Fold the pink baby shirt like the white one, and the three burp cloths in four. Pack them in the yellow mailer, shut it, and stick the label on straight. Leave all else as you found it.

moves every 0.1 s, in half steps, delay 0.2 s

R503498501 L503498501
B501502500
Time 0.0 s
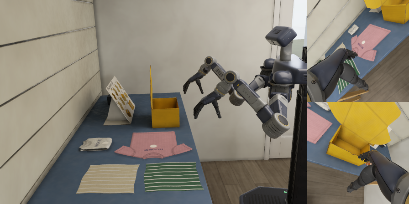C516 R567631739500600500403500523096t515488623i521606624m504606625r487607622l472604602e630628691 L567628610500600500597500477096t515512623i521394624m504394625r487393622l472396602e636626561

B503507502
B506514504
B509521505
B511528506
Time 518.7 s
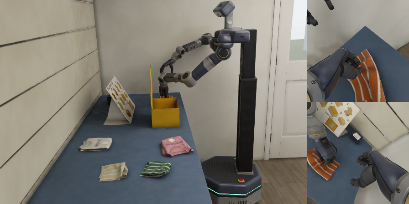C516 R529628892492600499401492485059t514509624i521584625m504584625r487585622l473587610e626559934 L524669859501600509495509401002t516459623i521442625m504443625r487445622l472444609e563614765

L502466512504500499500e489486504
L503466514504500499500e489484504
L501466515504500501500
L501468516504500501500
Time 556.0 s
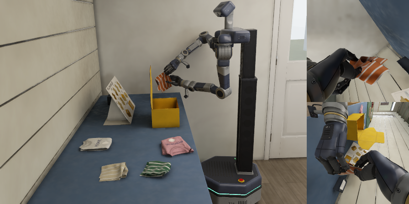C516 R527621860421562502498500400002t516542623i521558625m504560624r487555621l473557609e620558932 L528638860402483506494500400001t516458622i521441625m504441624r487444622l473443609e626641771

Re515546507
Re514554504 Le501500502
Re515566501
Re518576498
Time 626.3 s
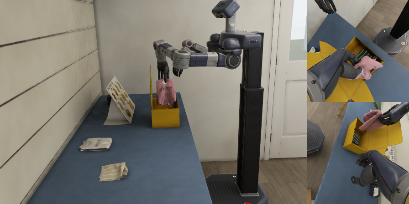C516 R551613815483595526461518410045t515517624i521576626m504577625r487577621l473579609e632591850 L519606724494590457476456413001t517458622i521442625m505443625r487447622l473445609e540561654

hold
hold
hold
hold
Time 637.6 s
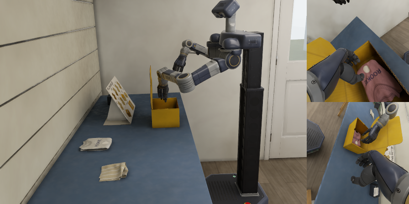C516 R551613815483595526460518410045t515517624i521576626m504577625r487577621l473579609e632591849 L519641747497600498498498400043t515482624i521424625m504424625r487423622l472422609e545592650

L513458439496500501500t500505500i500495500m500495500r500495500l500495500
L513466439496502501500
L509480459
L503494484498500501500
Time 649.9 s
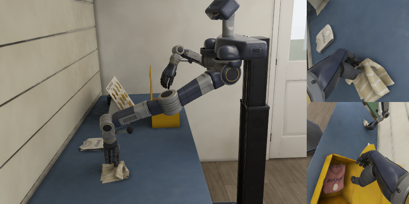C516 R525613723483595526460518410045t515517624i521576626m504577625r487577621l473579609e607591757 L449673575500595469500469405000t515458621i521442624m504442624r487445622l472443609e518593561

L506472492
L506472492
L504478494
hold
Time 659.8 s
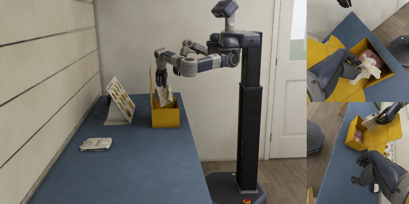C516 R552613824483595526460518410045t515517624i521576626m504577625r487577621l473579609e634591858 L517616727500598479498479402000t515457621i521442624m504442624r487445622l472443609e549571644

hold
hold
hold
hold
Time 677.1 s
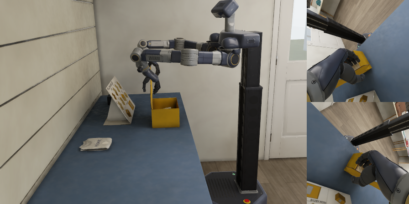C516 R496611800475594475597524492044t515518624i521576626m504577625r487576621l473579609e554558833 L493611682476594526403476496043t515482625i521425626m504424625r487424622l472422609e550557645

R503524490t500503500i500495500m500495500r500495500l500495500 L503524509i500503500m500503500r500503500l500502500
R503524490t500503500m500495500 L503526509t500496500i500505500m500505500r500503500l500504500
R503524490t500503500i500495500m500495500r500495500l500495500 L503526509t500496500i500505500m500505500r500505500l500505500
R503524490t500504500i500496500m500495500l500496500 L503524508t500496500i500504500m500505500
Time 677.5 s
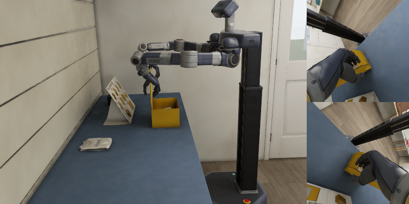C516 R496617797475594475597524492032t515523624i521570626m504571625r487570621l472572609e553561833 L493617684476594526403476496033t515477624i521429625m504428625r487429622l472426609e549560645

R504518492t499500500i500499500m501500500 L504516505t500499500i500501500m500502500l500503500
R503508497t500504499i500497499m500499500 L505508502t500496499i500503499
Rt500502500i500499500m500499500 Lt500499500i500501500m500502500
Rt500503500i500498500m500499500 Lt500497500i500502500m500501500
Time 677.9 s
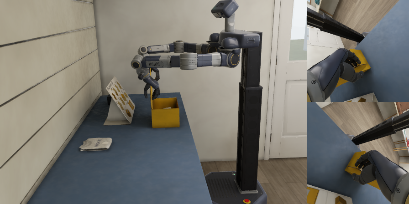C516 R496621796475594475597524492025t515526624i521566626m504567625r487566621l472568609e553564833 L493621685476594526403476496025t515473624i521433625m504432625r487434622l472432610e549562645

Ri500498500m500497500r500497500l500498500 Lt499499500i500502500m500503500r500503500l501503500
Ri500499500m500499500 L503498501t500498500i500501500m500501500
Rt500505499i500497499m500498500r500498500l500498500 Lt500494498i500503499m500502499
Rt500501500i500499500m499500500 Lt500499500i500500501m501500500
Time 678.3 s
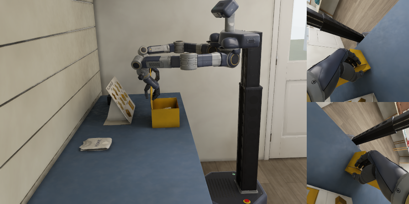C516 R496622796475594475597524492020t515529624i521563625m504565625r487565621l472567609e553564833 L494622685476594526403476496020t515470624i521436625m504434625r487435622l472433610e549563645

Rt500504499i500498499m500499499 Lt500497499i500502500m500501500
Rt500499500i500501500m500499500 Lt500494499i500503499m500502500
Rt500504499i500499500 Lt500501500i500501499m500499500
Rt500507498i500497499m500498499 Lt500499500i500502500m500501500
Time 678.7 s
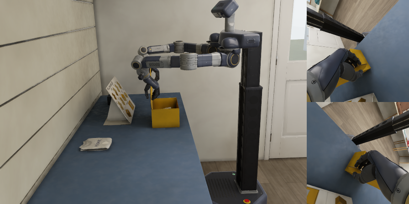C516 R496621796475594475597524492015t515532624i521561625m504564625r487563621l472566609e553564833 L494622685476594526403476496016t515467623i521438625m504435625r487437622l473435609e549563645

Rt500498500i500502500m500501500r500498500l500498500 Lt500504501i500497501m500499500r500502500l500502500
Rt500500501i499500500m500499500 Lt500498500i500501500m500501500
Rt500503500i500499500m500499500l500498500 Lt501494499i500502499m500502500
Rt501508498i500496499m500497499 Lt501491498i500504499
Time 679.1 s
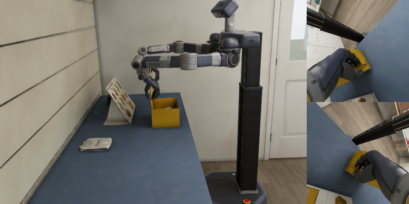C516 R496621796475594475597524492014t515533623i521562624m504563625r487562621l472564609e553563833 L494621685476594526403476496015t515467623i521438625m504436625r487438622l473436609e549562645

Rt500498501i500500501m500498501 Lt499502501i500500501
Rt500497501i500502501m500501501 Lt499503501i500498501m500499500
Rt500501500i500501500m500500501 Lt500499500i500501500m500501500
Rt499497501i500500501 Lt500503501i500499500
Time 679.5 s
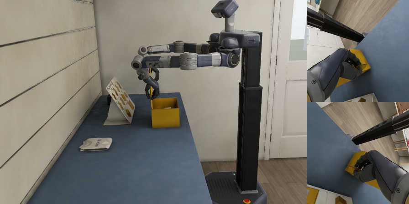C516 R496621796475594475597524492010t516536623i521561625m504561625r487562621l472563609e553563833 L494621685476594526403476496010t515464623i521440625m504438625r487439622l473437609e549562645

Rt500498501i500500501r500497500l500498500 Lt500501501i500502500m500504500r500503500l500502500
Rt500502500i500498500m500498500 Lt500501500i500501500m500499500
Rt500501500i500498499m500499500r500498500l500498500 Lt500494498i500504499m500501500r500502500
Rt500505499i500496499m500498500 Lt500499500i500499500
Rt499502501i500496501m500495500r500495500l500495500 Lt500497500i500501500m500502500r500504500l500504500
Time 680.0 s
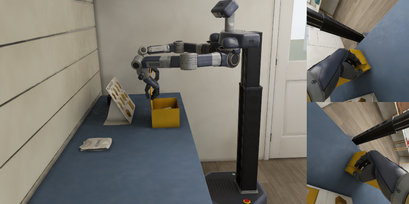C516 R496621796475594475597524492009t515536624i521560625m504560625r487559621l472562609e553563833 L494622685476594526403476496009t515464624i521441625m504439625r487441622l473439609e549562645

Rt500502501i500497501m500495500 Lt500495498i500503499m500502499
Rt500502501i500495500m500495500r500495500l500495500 Lt501492497i500505498m500502499l500504500
Rt500505500i500494499m500494500r500495500l500495500 Lt501493498m500502500r500502499
Rt500503499i500497499m500499499r500495500l500495500 Lr500503499
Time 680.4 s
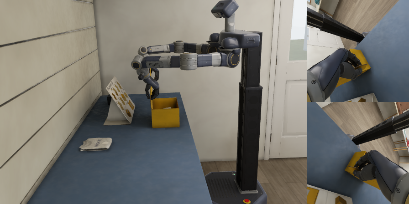C516 R496621796475594475597524492003t515538625i521556626m504556626r487555622l472557609e553563833 L494622685476594526403476496003t515460623i521443624m504441624r487444622l473442610e549563645

Rt501508497i500497499m500499499r500497500 Lm500501500
Rt501513495i499495498m500499498 Li499504499
Rr501497499 Lm500501499l500501500
Rt501513496i499493498m500497499l500498500 Lt500494498
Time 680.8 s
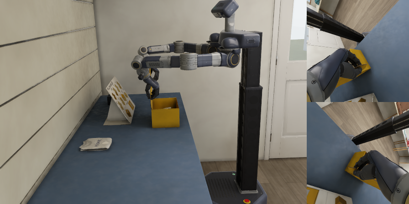C516 R496621796475594475597524492001t515538625i521554626m504554625r487552622l472552609e553563833 L494622685476594526403476496001t516459623i521443624m504442625r487444622l473443609e549563645

Li500504499m500501500
hold
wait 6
R512500498500512500500 L513498502500488500500
R525500498500524500500 L525498504500476500500
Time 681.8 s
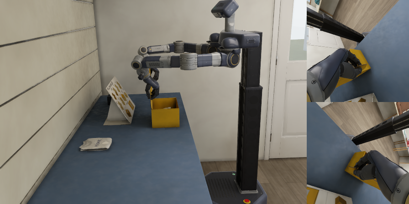C516 R496621796475594475597524492000t515539625i520554626m503554625r487552622l472550609e553563833 L494621685476594526403476496001t515459623i521444624m504443624r487445622l473444609e549562645

R530498496500528500500 L529498505500472500500t500493498
R528500495500528500500 L529498505500472500500r501503499
R525500493498528501500 L528500507500472500500m500501500l500501500
R526500491498528501500 L526500508502474499500i500504499
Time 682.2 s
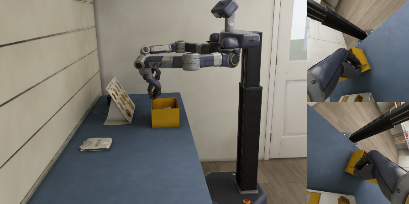C516 R500621795471594480594524476000t515539625i520553626m503554625r487552623l472550609e558564839 L498621686472594521405476480001t515459623i521444624m504443624r487445622l473444609e554563638

R526500491500528500500m501498499r500496498 L526498508502474499500t500492497
R526498489500528500500 L525498511500472500500
R523498488500528500500 L525498512500472500500m500501500
R523498488498528501500 L525498512502472499500
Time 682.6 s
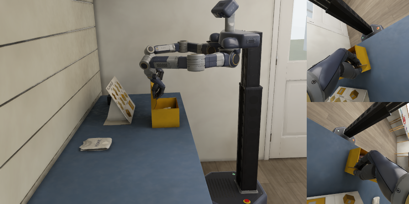C516 R505622794468594486587524457000t515539625i520553626m504554625r487552622l472550609e564564845 L503622687469594515411476461000t515459623i521445625m504443625r488445622l473445609e559562632

R523498486498528501500 L524498513502472499500
R523500486500528500500 L522500516500474500500
R522500484500528500500 L522500516500474500500
R522500484500528500500 L522498516500472500500r500502499
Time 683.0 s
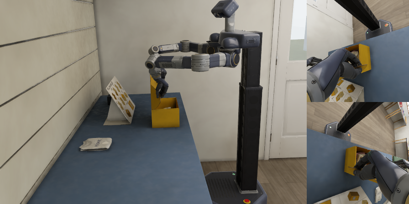C516 R510621791466594493576524440000t515539625i520553626m504554625r487552622l472550609e569564849 L508622689466594508421477443000t515459623i521445625m504443625r488445622l473445609e563562628

R519498483500528500500 L520498516500472500500
R518498483500526500500 L519498517500474500500
R513498489498516501500 L512498511501484502500t500491497
hold
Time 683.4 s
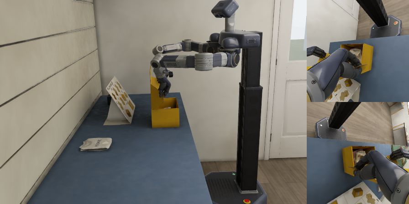C516 R514622788465594501562524425000t515539625i520553626m504554625r487552622l472550609e573563852 L512622693465594501435477428000t515459623i521444625m504443625r487445622l473445609e567560625

R502500499i500495498m500499500r501496498 L503500501502500499500
hold
Lm500502499
hold
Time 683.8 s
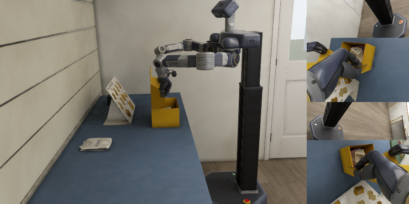C516 R515622787465594502559523422000t515539625i521553626m504554625r487552622l472550609e573563852 L513622694465594500438477425000t515459623i521444625m504443625r487444622l473445609e567560625

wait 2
R509498490500510500500 L510498509498488501500
R516500480503522501500 L517498519498478501500
R519500475503526501500 L520498523501474502500
R517498475501526502500 L519498523501474502500
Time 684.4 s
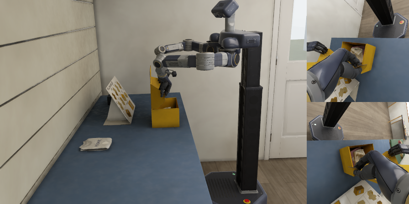C516 R516622786465594504555523420000t515539625i521553626m504554626r487552622l472550609e574562853 L514622695465594497443476422000t515459623i521444625m504444625r487445622l473445609e568559625

R514498474500526500500 L515498526500474500500
R514500474500526500500 L514498529498474501500
R512500473501526502500 L512498528498476501500
R510498473501526502500 L512498528500476500500r500501500e491492510
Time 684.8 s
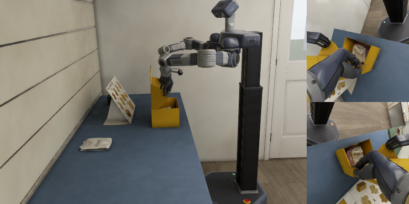C516 R519622781466594511540524412000t515539625i521554626m504554626r487551622l472550609e574559853 L517622699466594491457476413000t515459623i521444625m504444625r487445622l473445609e569556625

R509498471500524500500 L510498528501474502500e490502508
R507498470500524500500e485492488 L508498529501474502500e485500512
R505498471501526502500e482504489 L506498530500476500500e484498514
R504500469501526502500e480498484 L506498530498474501500i500505499r500502499l500501500e479494520
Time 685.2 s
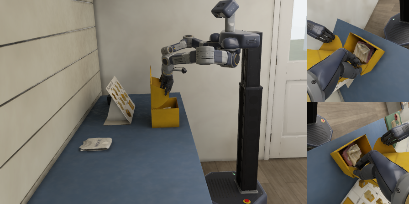C516 R520622775469593518520525405000t515539625i521554626m504554625r487550621l472550609e572555850 L519622706468593483477475406000t515459623i521444625m504444625r487446622l473445609e566553627

R502500470500526500500e478484480 L504498530498474501500e477496520
R501498472500526500500t499512495i500493497e477480476 L500498530500474500500
R498498471503526501500e473492476 L499498528500476500500
R496498470503524501500 L499500528498476501500e476492527
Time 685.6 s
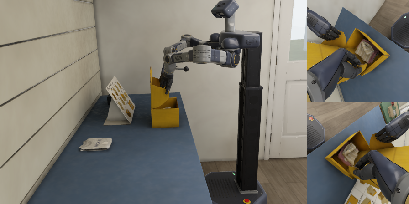C516 R521622768473593524500525403000t516540625i521555626m504553625r487549621l472550609e568552847 L519622712472593476496474403000t516459623i521444625m504444624r487447621l473446609e562551631

R494498470500524500500m500498499r500501501 L497500528498474501500e474500528
R495500474501524502500e477498476 L496500527501476502500e475504526
R506506487501514508500 L506506511501486508500e491504510
R519512500501502515500 L518514498499498515500
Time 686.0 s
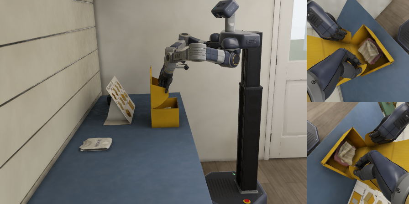C516 R520622763478593530484527405000t516540624i521555626m504553625r488548621l472550609e564551842 L519622717477593471512474404000t516459623i521444625m504445624r487448621l473446609e558550636

R523514507501496516500 L522516490500504517500
R523516507501494516500e513532521 L525518492499506515500e507550477
R522518507501494516500e516580533 L523518492499506515500e508622463
R522520509500496519500e520610533 L519520489500504519500e519632468
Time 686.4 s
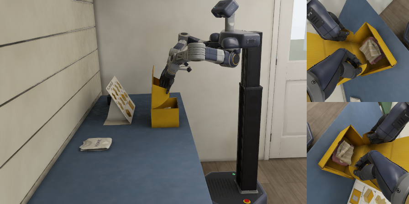C516 R522624763470590531477525406000t516539624i521555626m504552625r488549621l472550609e564553844 L521624718468590470519475405000t516459623i521444625m504445624r487448621l473446609e558554634

R523524511501496523500e527610529 L521524487500504523500e529610475
R523526511501496523500e532602519 L523526488498504524500e533594484
R522528509503496522500e536592513 L523528492499504522500e534586488
R519528506503496522500t499512496m500498499r500499499e538584506 L519528493499502522500e538580493
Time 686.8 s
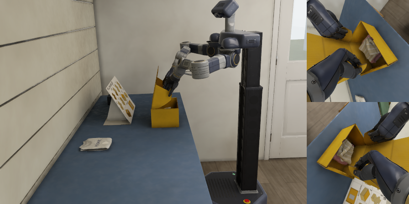C516 R526629764455584530477521405000t515539624i521554626m504553625r487550622l472550609e571576850 L525629715454584472519478404000t516459623i521444625m504445624r487447621l473446609e564579628

R516526503503498520500e537570502 L518526496499502522500e537572496
R511514501500500513500 L512514498e523544500
R504504501 L504504501499500504500e505514502
hold
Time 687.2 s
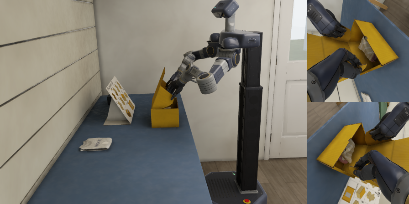C516 R530634766442576530476519405000t515539624i521554625m504553625r487550621l472550609e578590851 L528634714441576473521481404000t515459623i521444625m504445624r487447621l473446609e572593627

L502500499
hold
hold
Ri499494498
Rt500506498i500497499m500499499
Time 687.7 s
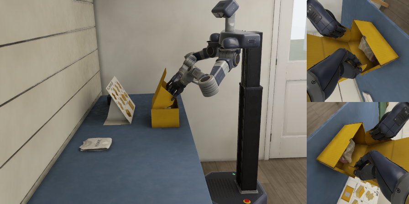C516 R530634766442576530475519405000t515539624i521554625m504553625r487550621l472550609e578590851 L529634714440575472521481404000t515459623i521444625m504445624r487447621l473446609e572593627

Rt500499500i500501500m500501500r500501500e506514498
R501500502t500498500i500502500m500502500r500502500l500502500
Rt500498500i500503500m500503500r500503500l500503500
Ri500502500m500502500
Rr500501500l500501500
